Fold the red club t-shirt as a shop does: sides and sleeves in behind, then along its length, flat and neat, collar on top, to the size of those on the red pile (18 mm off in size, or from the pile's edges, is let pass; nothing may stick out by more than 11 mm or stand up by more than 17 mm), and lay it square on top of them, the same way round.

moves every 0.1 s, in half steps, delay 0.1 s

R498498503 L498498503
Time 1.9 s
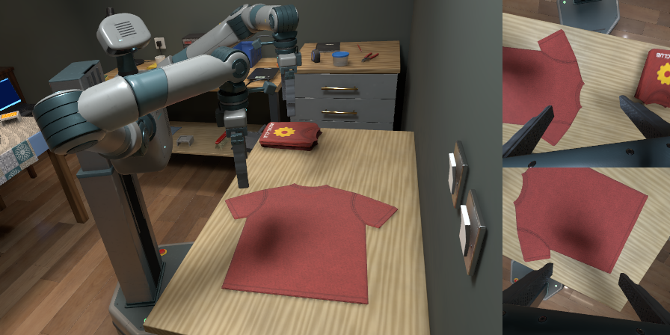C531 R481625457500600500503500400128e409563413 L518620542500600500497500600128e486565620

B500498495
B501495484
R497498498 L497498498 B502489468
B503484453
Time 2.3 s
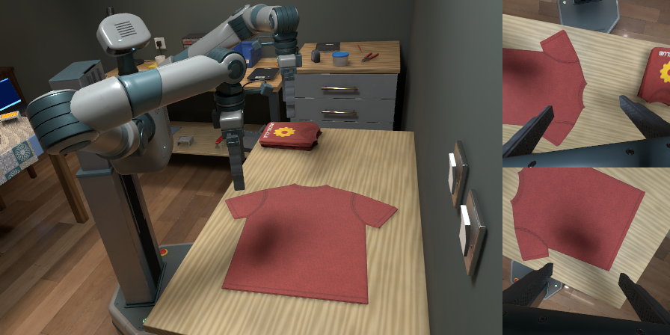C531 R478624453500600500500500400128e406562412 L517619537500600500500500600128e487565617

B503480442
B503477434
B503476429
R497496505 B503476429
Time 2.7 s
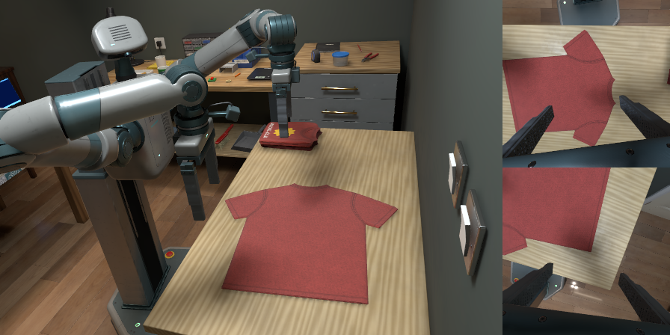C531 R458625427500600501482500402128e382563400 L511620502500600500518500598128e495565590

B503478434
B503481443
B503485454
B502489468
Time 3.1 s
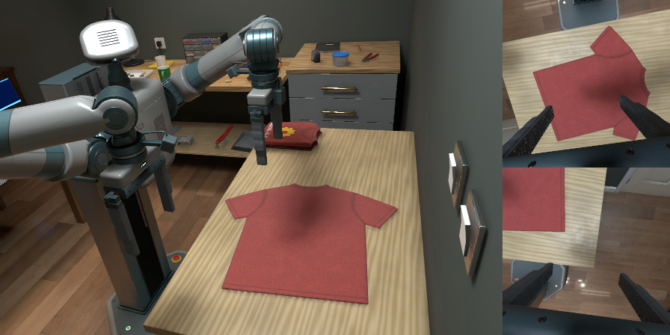C531 R432625405500600501464501407128e351563393 L498620469500600501536500593128e499565557

B501495484
hold
hold
hold
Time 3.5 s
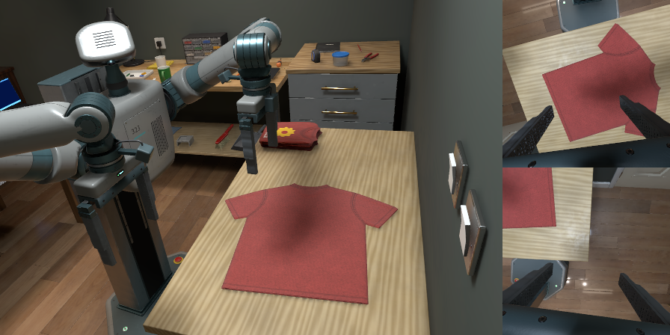C531 R426625401500600500460500408128e342562392 L495619463500600500540500592128e500565547

hold
hold
hold
hold
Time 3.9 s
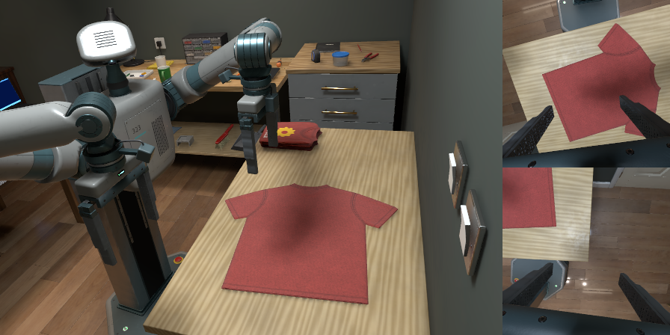C531 R426625401500600501460501408128e342563392 L495620462500600500540500592128e499565547

hold
L499498504
hold
hold
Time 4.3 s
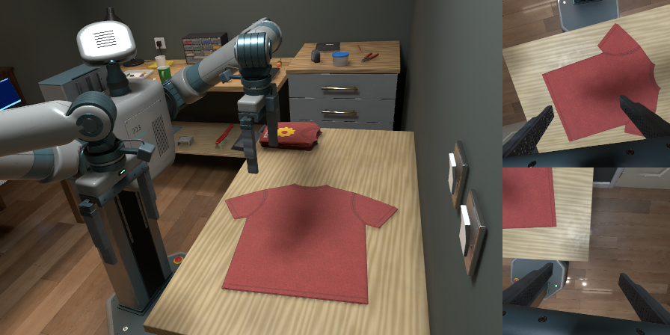C531 R426625401500600500460500408128e342563392 L495620463500600500540500592128e499565547

L494504508500494500500
L493510514500486500495
L489516519500480500500
L487518523500476500497
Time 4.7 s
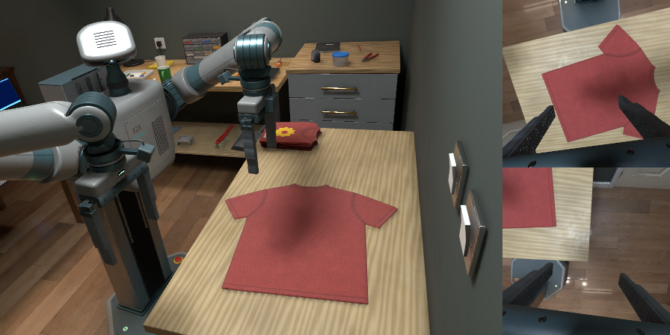C531 R426625401500600500460500408128e342563392 L494621464500600500536500593123e500565548

L486522524500474500500
L485524526500472500496
L484526528500470500500
L485526531500468500496
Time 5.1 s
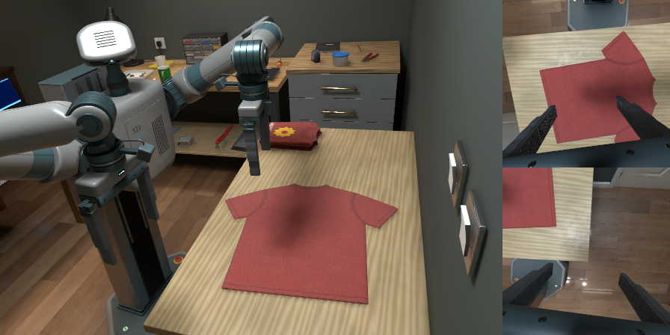C531 R426625401500600500460500408128e342563392 L493624467500600500522500597116e501565551

L483528532500466500500
L482530534500464500496
L481532533499464502500
L480534534499462502495
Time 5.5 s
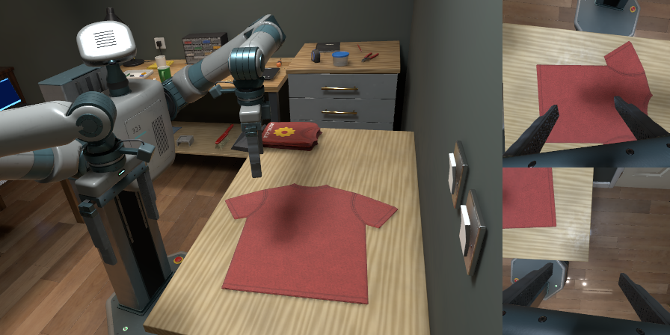C531 R426625401500600500460500408128e342563392 L490629472500600500504500600108e503565555

L478536536499460502500e507494526
L479536539500458500495
L479536539500456500500
L476538539500456500495
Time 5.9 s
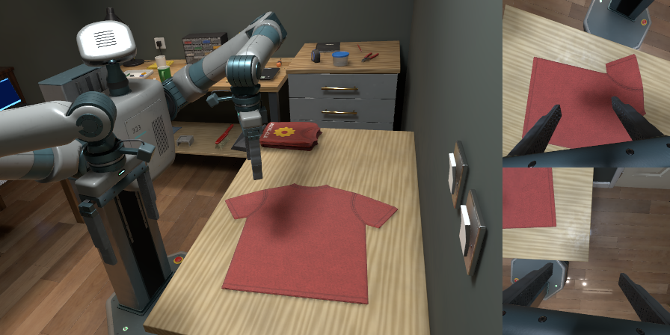C531 R426625401500600500460500408128e342563392 L487635477500600500482500598098e504564560

L478540541500454500500
L477540542500454500494
L477542542500452500500
L477542542499452502495
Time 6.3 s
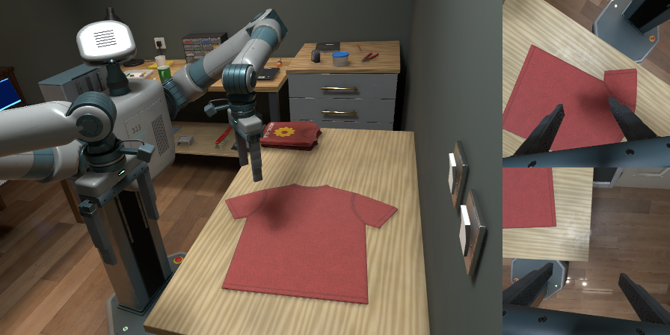C531 R426625401500600500460500408128e342563392 L484641483500600500458500591087e505562564

L476542544499452502500e500492522
L474542543499452502495e497490519
L476542544500452500500
L476542544500450500494
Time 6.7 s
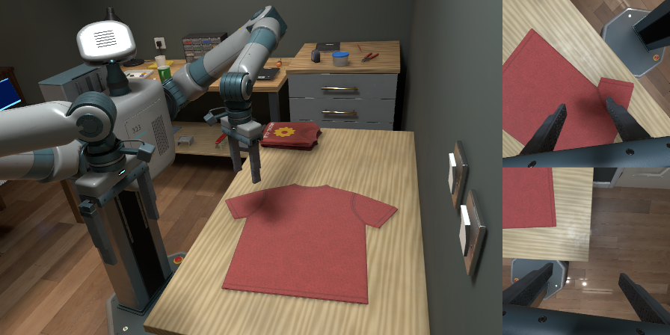C531 R426625401500600500460500408128e342563392 L481648489500600500436500577077e505561568

L476542544500450500500
L476542544500452500495
L475542541500452500500
L475542541500452500495
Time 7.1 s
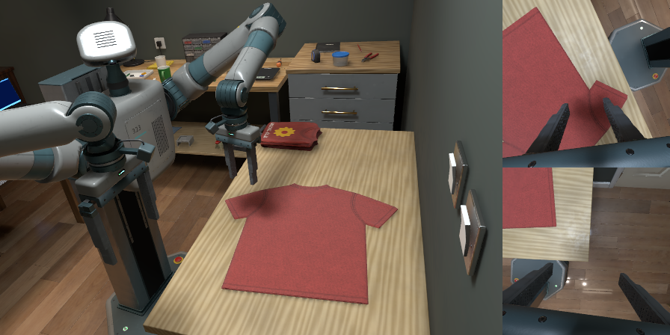C531 R426625401500600500460500408128e342563392 L477655496500600500418500557066e505559571

L476540539499454502500e496490507
L477540542499454502495
L478538541500456500500
L478538541500456500496
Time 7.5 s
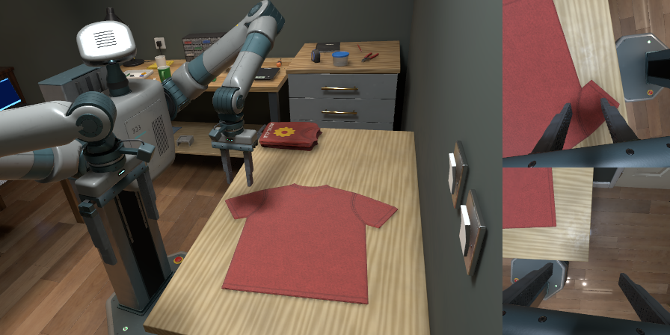C531 R426625401500600500460500408128e342563392 L474662502500600500406500534056e504557572

L479538539500458500500
L478536536500458500496
L480534534500460500500
L481532533500462500496
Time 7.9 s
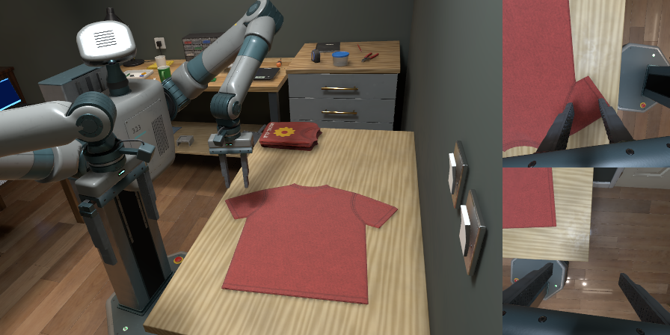C531 R426625401500600500460500408128e342563392 L471668507500600500401500511048e503556572

L481532533500464500500e496494492
L482530531500464500497e494494491
L483528529500466500500e496494492
L486526529500468500497e496498492
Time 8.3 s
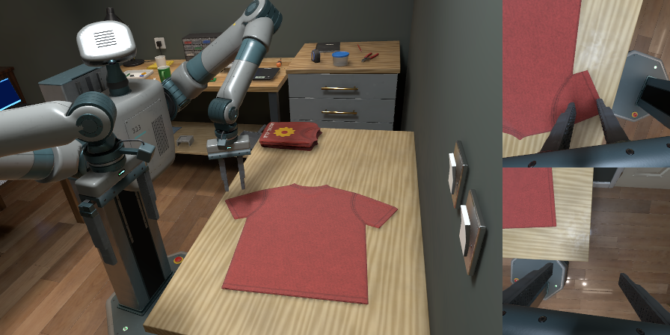C531 R426625401500600500460500408128e342563392 L468673512500600500400500491041e502555571

L485524526500472500500e498500492
L485524526500474500500e499500490
L487522523500476500500e499500490
L488520521500478500500e499502490
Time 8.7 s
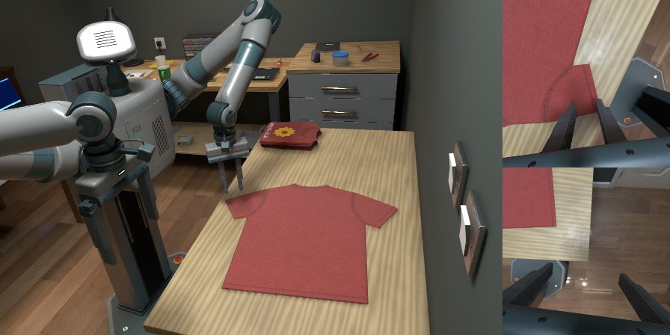C531 R426625401500600500460500408128e342563392 L466677516500600500403500476038e501554570

L492514516500484500500e500502493
L493506510500490500497e502502497
L497502505500496500497e501502498
L498500503e503502499
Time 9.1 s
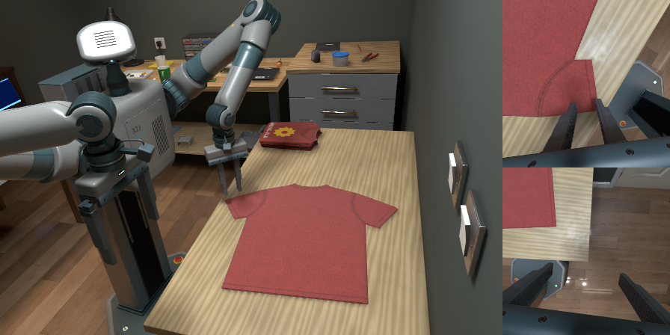C531 R426625401500600500460500408128e342563392 L465680518500600500405500467035e501554569

Le502502501
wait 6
L499498504
hold
hold
hold
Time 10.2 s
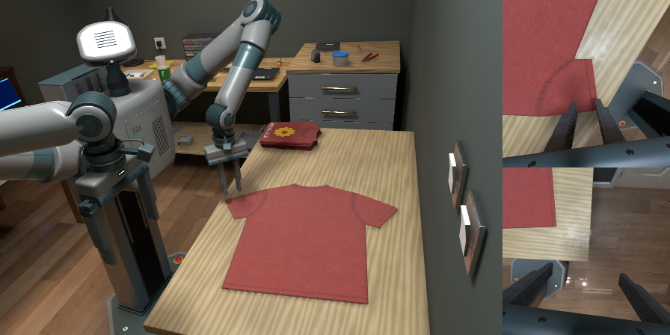C531 R426625401500600500460500408128e342563392 L465680518500600500406500467035e501554569

hold
R496500499500504500500
R494502498501506498500
R492504494502510497500
R488506492502512497500e485512497
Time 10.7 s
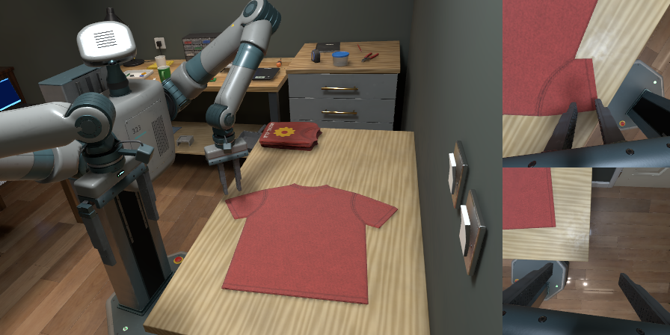C531 R426625401500600501459501409128e341563392 L465680518500600500406500467035e501554569

R485508490504514498500e481514497
R483510489504518498500e478516497
R483512486505520496500e476524493
R481516485506522494500e473530494
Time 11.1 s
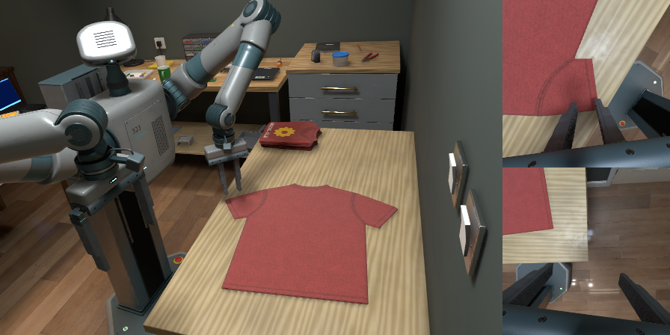C531 R424627399502600503451504413128e338566391 L465680518500600500406500467035e501554569

R481520485508524496500e472534491
R481524485509528494500e469538492
R483526486511530495500e471542490
R483530486511530495500e471548490
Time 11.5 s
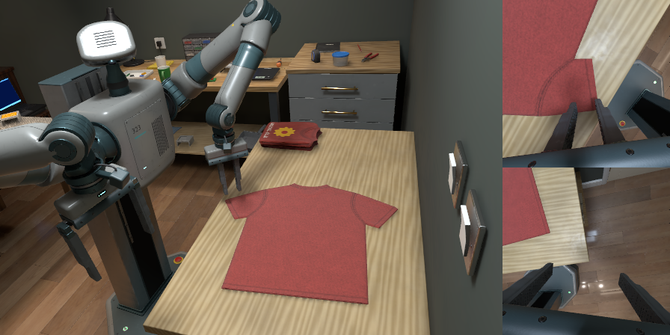C531 R421630396506600507440509420128e333571390 L465680518500600500406500467035e501554569

R483536489512530496500e472554488
R487540491514532497500e473558487
R489542495515532496500
R494546498517532497500
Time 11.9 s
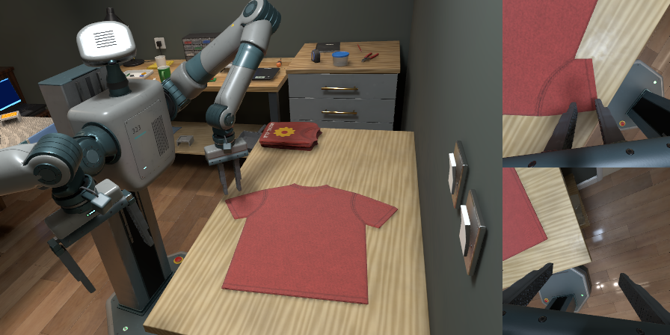C531 R419636394510599513428516433128e328580389 L465680518500600500406500467035e501554569

R499548502517532497500e487570484
R506552506518532498500e492574483
R511552512520532499500e501578481
R517554518520530499500e508578481
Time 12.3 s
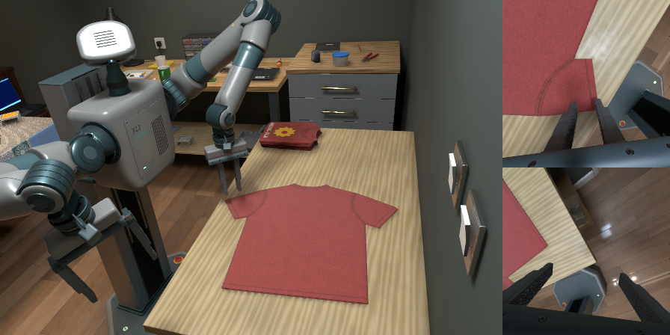C531 R419644394515597520418524448128e325591387 L465680518500600500406500467035e501554569

R523554523521528502500e516578479
R532554528519526503500e523582477
R537552534519526503500e535582476
R544550539519524503500e543576476
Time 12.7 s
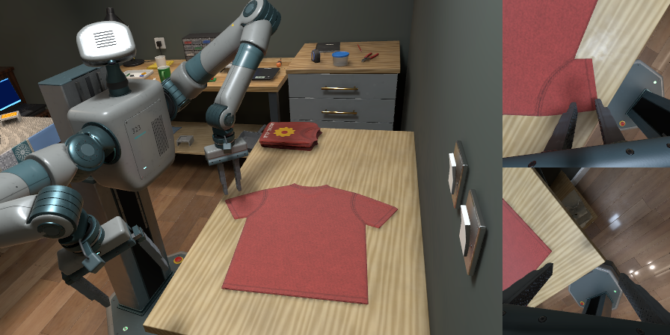C531 R423653397519594528411528465128e326602384 L465680518500600500406500467035e501554569

R549548545518522505500
R553544550517520507500
R556540554516518508500e565560478 Le501502498
R558536558515516510500e572550478
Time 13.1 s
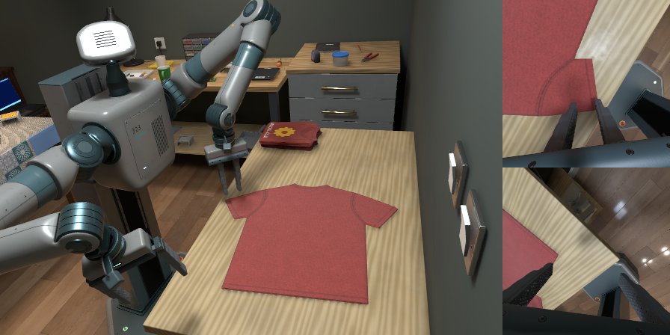C531 R431661403520591535406528479128e333614380 L465680518500600500406500467035e501554569

R561530560512514511500e575540480
R563526564509512511500e584532482
R562522563507512512500e589524485
R559518563504512512500e590516488
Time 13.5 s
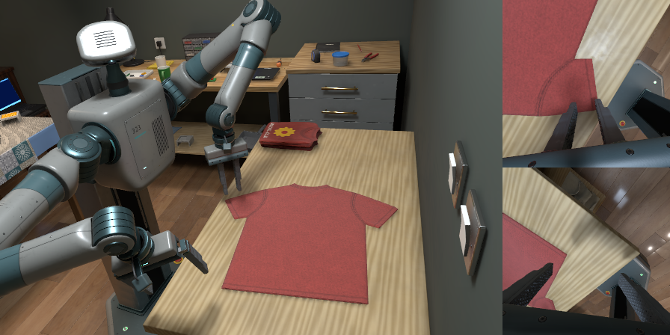C531 R441666412517590540404524488128e344621377 L465680518500600500406500467035e501554569

R557514562501510513500e587502488
R554510560498510513500e588494491
R551506558497510512500e590488495
R548504554494510513500e589478497
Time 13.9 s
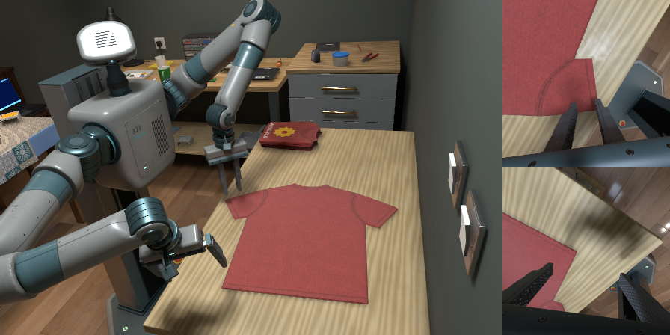C531 R450669421513591540402517494128e358622375 L465680518500600500406500467035e501554569

R544502549491510513500e585474499
R541500544489510512500e585464502
R537498539487510513500e579458504 Le501502498
R533496534483510511500e575452507 Le499502497
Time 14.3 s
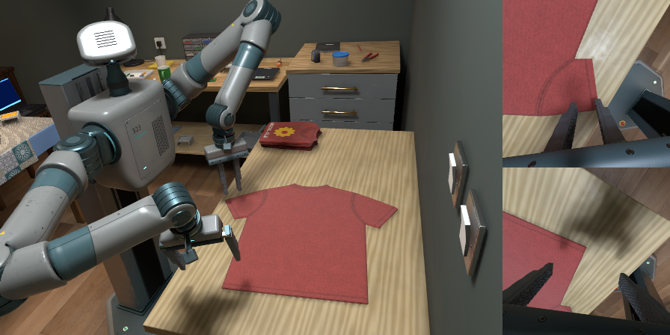C531 R457669428508593536400509499128e371619374 L465680518500600500406500467035e501554569

R529494529483510511500e568446509
R525494524483510508500e566448513
R522492517483512508500e556444513
R520492513481512507500e555446515
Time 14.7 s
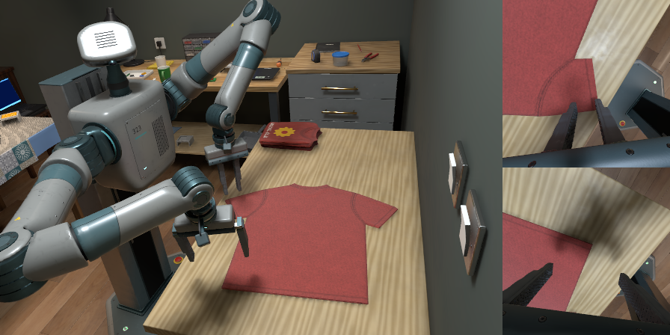C531 R462669432504596527400503504128e383611375 L465680518500600500406500467035e500554569

R517492507481512507500e551444517
R514490504479512506500e544442517
R512490501481512504500e538444518
R511488498481512504500e534446518
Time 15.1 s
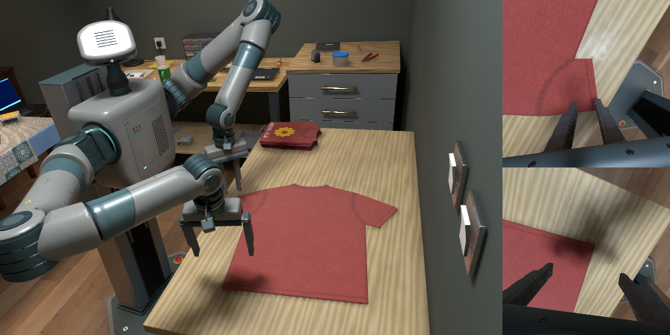C531 R465668433502598517401500510128e390602377 L465680518500600500406500467035e501554568

R511488495483512503500e531450518
R509488494484510502500e527454518
R507488493486510503500e523460515
R504490493487508501500e519464515
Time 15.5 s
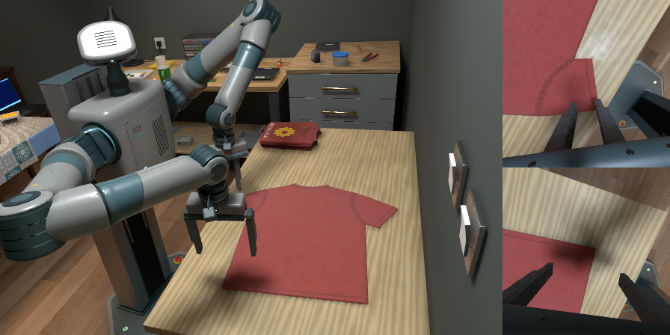C531 R467667432501600508401499517128e395594380 L465680518500600500406500467035e500554569

R502490494487508501500e516468513
R502492494490506501500e514474512
R501492496493506500500e511480509
R502494497494504501500
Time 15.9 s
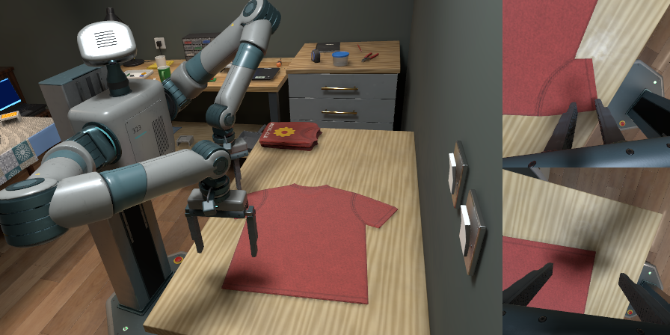C531 R467666431500600502402500521128e397588382 L465680518500600500406500467035e500554569

hold
R500496500
hold
hold
hold
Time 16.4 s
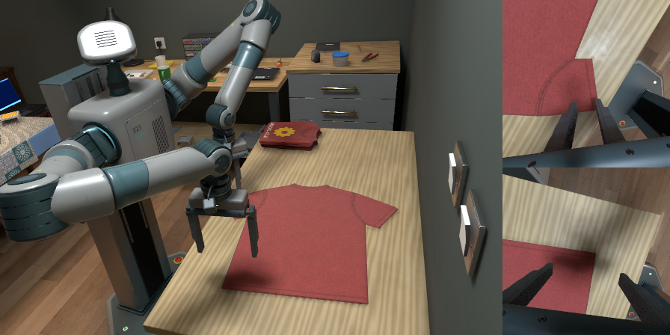C531 R468665430500600500402499522128e398586382 L465680518500600500406500467035e500554568

hold
R498496503
R497496505
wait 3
R501498503498500499491
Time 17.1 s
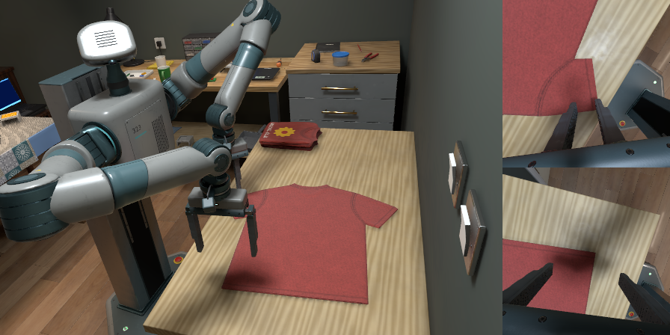C531 R467665430500600500402500522128e398586382 L465680518500600500406500467035e500554569

R499506502 L499502502
R499516502500500500478 L497506501
R497528501500500500500 L496512502
R497536501500500500484 L497514501
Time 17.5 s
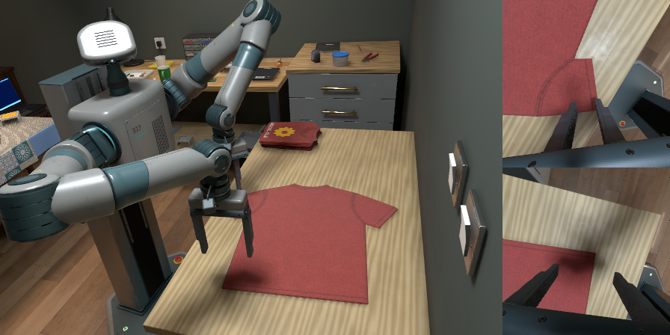C531 R467666430500600500402500522106e398587382 L465680518500600500406500467035e501554568

R497542501 L498516503
R497548501500500500484 L498518503
R499550502e509522497 L498520503
R497554501500500500484e509524497 L499520502
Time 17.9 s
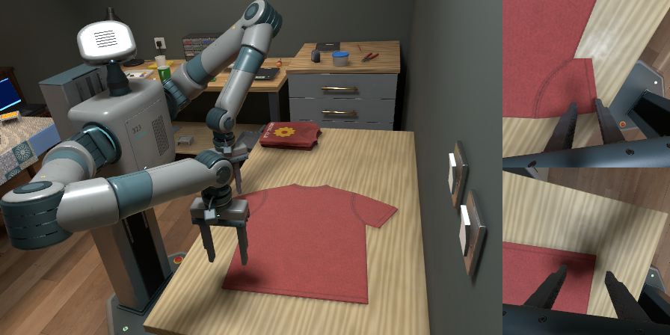C531 R467673430500600500402500522074e399590382 L465683518500600500406500467035e501556566

R497554501e511524498 L499520502
R497554501500500500487e509528497 L499520502
R497550501e508522498 L497520501
R497544501500500500491e508522498 L497518501
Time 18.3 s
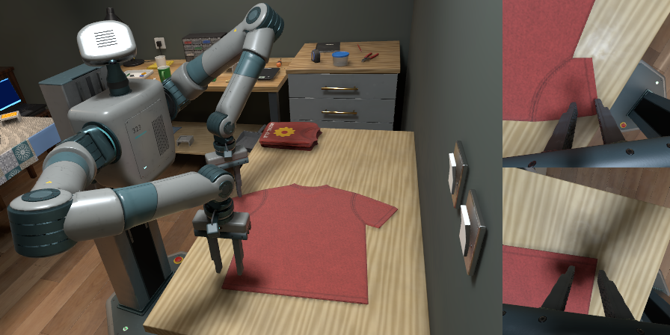C531 R467682430499600500402499522045e400594381 L465686518500600500406500467035e502558564

R497538501 L497516501
R497532501 L498512503
R500524500 L498510503
R499516502 L498510503
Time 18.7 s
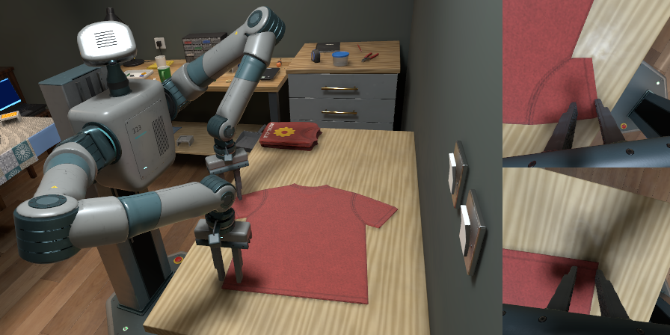C531 R467688429499600500402499522036e401597381 L465689518500600500406500467035e503560562

R499512502 L499510502
R499510502 L499510502
R499510502 L499510502
R499508502 L499510502
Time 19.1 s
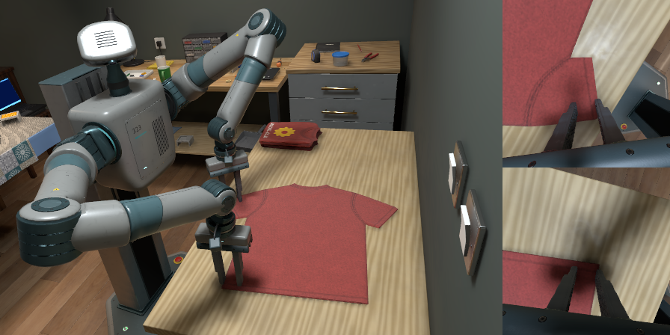C531 R467691429499600500402499522036e402598381 L465691518500600500406500467035e504562561

hold
hold
hold
R501502503500500500494 L501502503500500500496
R503502502500500500490 L502502504500500500490
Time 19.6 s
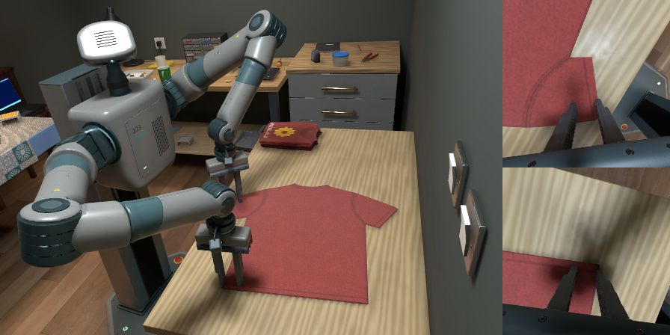C531 R467692429500600500402500522036e402599381 L465692518500600500405500467035e504563561

R504502501 L504502505
R504502501500500500497 L506502506500500500497e514516514
R504502501 L507502504e516518516
R504502501500500500496 L507502504500500500496e514516514
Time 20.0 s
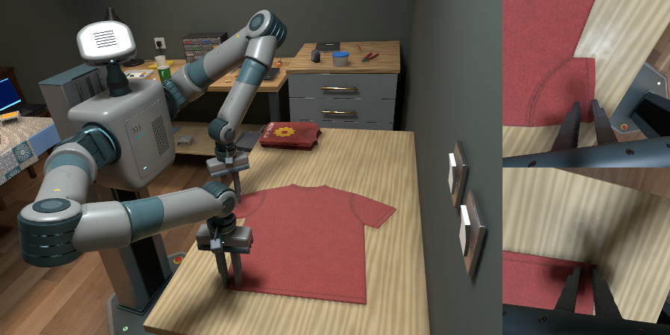C531 R467692429500600500402500522023e402599381 L465692518500600500405500467023e505563562

R506502502 L508502506e508510510
R506502502500500500496 L507502504500500500496e504506508
R506502502 L507502504
R506502502500500500496 L507502504500500500496
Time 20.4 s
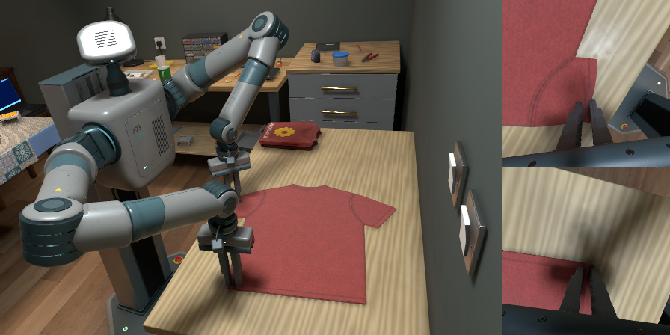C531 R468692429500600500402500522015e403599381 L466692518500600500405500467015e506565564

R507502500 L508502506
R506502502500500500497 L507502507500500500497
R506502502 L507502507e509512508
R504502501500500500497 L506502506501500498497e514518512
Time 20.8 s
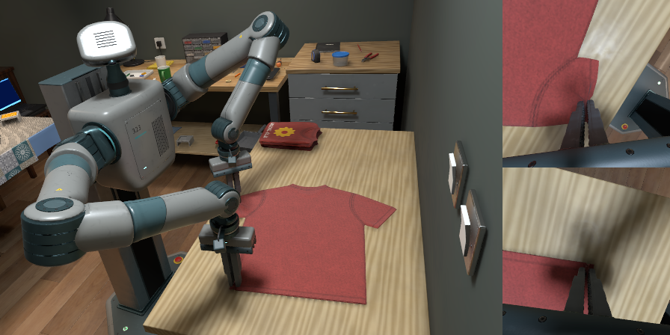C531 R469692429500600500402500522007e403599381 L467692519499600500405499468007e506565565

R504502501 L507502504
R504502501
hold
hold
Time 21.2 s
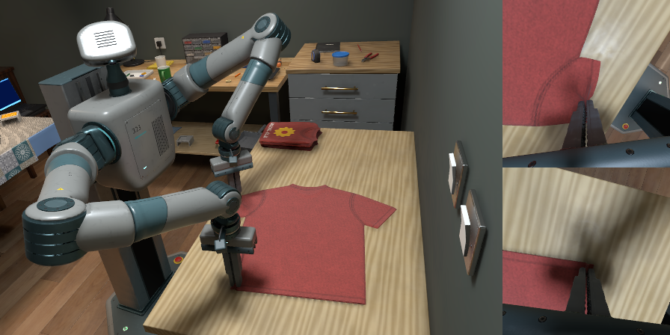C531 R470692429500600500402500522004e404599381 L468692519500600500405500468004e508566567

hold
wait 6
R502496501499500502500 L505492503502500501500
R503490502501500503500 L508482503503502502500
R503488502501500506500 L512474501505504503500
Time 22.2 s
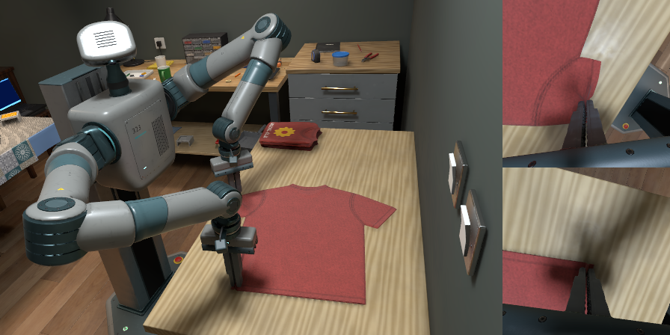C531 R470692428500600500402500522004e404599381 L468691519500600500405500468004e508566567

R503486502501500506500 L510470499507506504500
R502486501501500506500 L513468499509508504500
R504486501500500507500 L516466498509510504500e496488509
R504486501502500508500 L519462496511512505500e496490509
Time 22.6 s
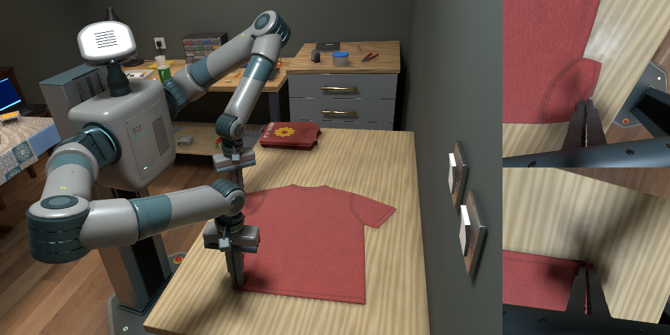C531 R471690428497600501403497522004e405598382 L470687519498600504405499470004e507564569

R506486502502500508500 L523460498511512505500e498492511
R506486502502500508500 L527460496513514506500e501498510
R509484501502500508500 L531458497514516507500e503502509
R510484499501500510500 L535456494514518507500e506506506
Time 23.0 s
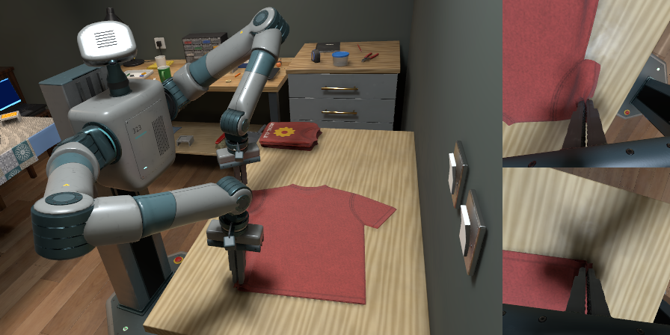C531 R472688428493600502403493522004e408597383 L474682518496599510403499476004e507562571

R511484498502500511500 L539454495515520510500e507508504
R513484499502500511500 L543454493515522510500
R514484500502500511500 L548456493514524512500
R514484500502500511500 L552458491514526512500
